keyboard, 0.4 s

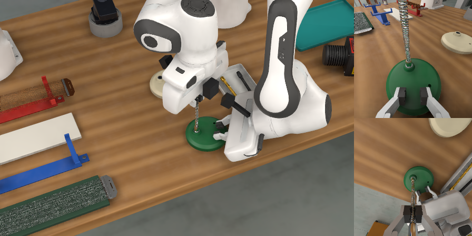R 28 1044 961, 0 100 0, 65 0 76, 7. L 87 1158 957, -87 47 18, 20 0 98, 22. Camera 1188, -1 76 65, 100 2 0

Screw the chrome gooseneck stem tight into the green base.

R> e48 x7
